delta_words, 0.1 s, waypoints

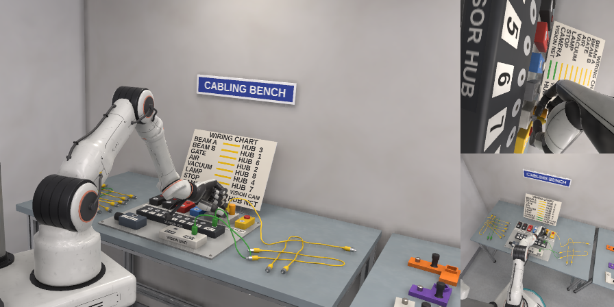R 30 622 1661, 87 50 1, 0 -3 100, 0, tips 22 51 154, 28 80 157, 9 64 89, -14 61 80, -31 59 72. Base. Camera 671, 1 22 97, 100 -6 0

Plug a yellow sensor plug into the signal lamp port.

R right 1 tipaway 0 open 3t500497500i500503500m500500499r500500500l500501500 B500500500
